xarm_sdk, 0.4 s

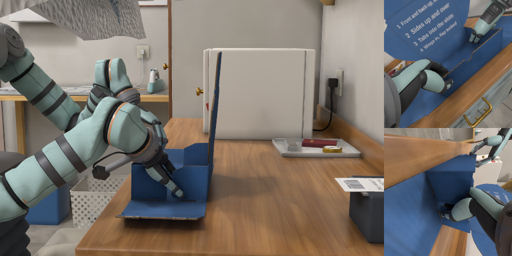R 561 -106 19, 60 -1 -80, 2 100 0, 0, tips 12 34 104, 17 44 105, 5 43 105. L 464 73 57, -4 -26 -97, -99 15 0, 10, tips 15 -44 99, 17 -68 105, 5 -64 105. Base. Camera 645 -1000 298, -7 98 -17, 100 7 0
right.set_servo_cartesian([561.1, -105.7, 18.9, -180.0, 37.0, 179.1])
right.set_gripper_position(0)
right.move_thumb(11.8, 34.2, 104.0)
right.move_index(17.3, 43.8, 104.6)
right.move_middle(4.9, 43.2, 104.7)
left.set_servo_cartesian([464.4, 73.2, 57.0, 179.9, -15.0, -98.7])
left.set_gripper_position(101)
left.move_thumb(15.3, -43.9, 98.7)
left.move_index(17.4, -67.9, 105.3)
left.move_middle(4.9, -64.2, 104.5)
base.move(0.0, 0.0, 0.0)

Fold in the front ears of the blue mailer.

right.set_servo_cartesian([561.7, -106.7, 12.8, -179.8, 37.1, 179.3])
right.move_thumb(18.4, 64.3, 86.9)
right.move_index(16.5, 25.6, 94.0)
right.move_middle(4.5, 30.5, 97.7)
left.set_servo_cartesian([474.8, 73.5, 76.7, 179.8, -15.0, -98.6])
left.set_gripper_position(651)
left.move_thumb(12.4, -7.4, 104.6)
left.move_index(18.4, -85.8, 104.5)
left.move_middle(3.9, -75.4, 105.9)
base.move(0.0, 0.2, 0.0)
